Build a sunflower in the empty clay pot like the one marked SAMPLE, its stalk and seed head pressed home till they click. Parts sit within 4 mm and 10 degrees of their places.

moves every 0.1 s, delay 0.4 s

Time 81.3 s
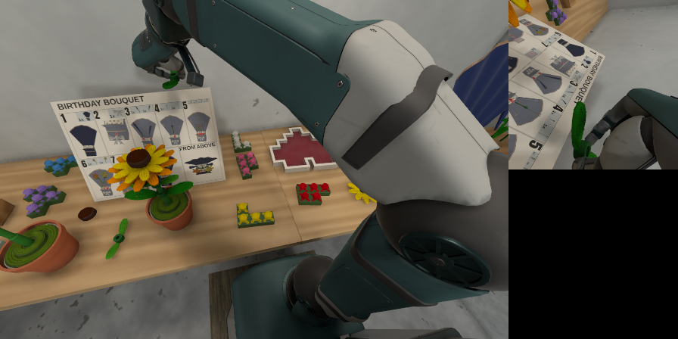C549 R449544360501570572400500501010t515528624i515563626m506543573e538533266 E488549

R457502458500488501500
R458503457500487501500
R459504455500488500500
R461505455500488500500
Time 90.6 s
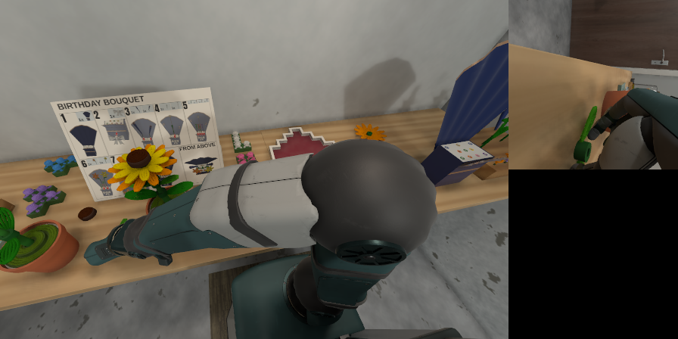C549 R407625295460570559417500444019t515523625i515570626m506543574e522534270 E488549

Rt500502500i500500499m499500500
hold
hold
hold
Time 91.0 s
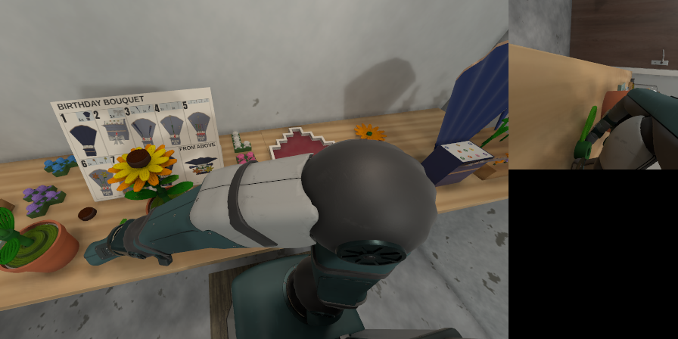C549 R407625295460570559417500444011t516528625i516564626m506543574e522534270 E488549

R500490495500499500500m501500500
R500479488500497500500i499500500
R500470479500495500500t499501499
R498465474500494500500
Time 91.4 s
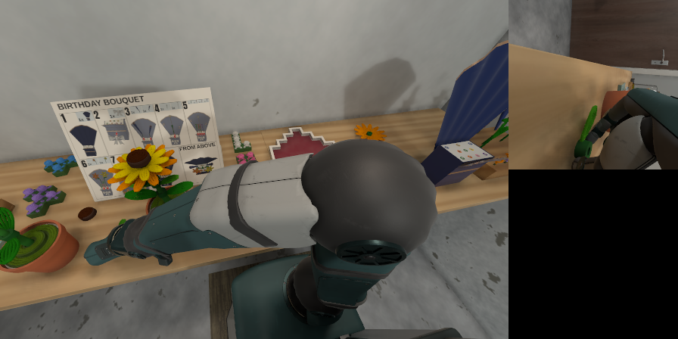C549 R407625295460570559417500444010t516529625i516564625m506544575e522534270 E488549

R496457476500495500500
R494450481500496500500t500501500i500499500
R492446488m500500499
R490444494500499500500m500500498
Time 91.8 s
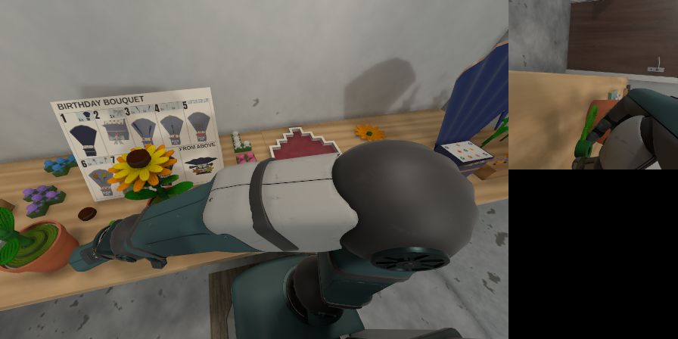C549 R407615289457569558420500440010t515529624i515565625m507544575e527533269 E488549

R489444497
R487445497500499500500
R482447499
R477449501500500500500
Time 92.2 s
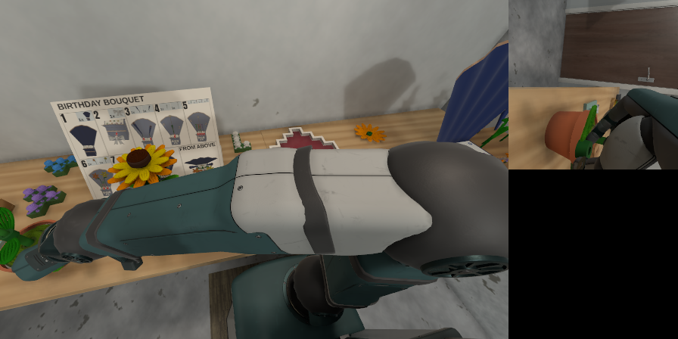C549 R404594282454569555423500436010t515529624i515565625m507544574e534533268 E488549

R470453503
R465458504
R457469506
R454482507500501501500
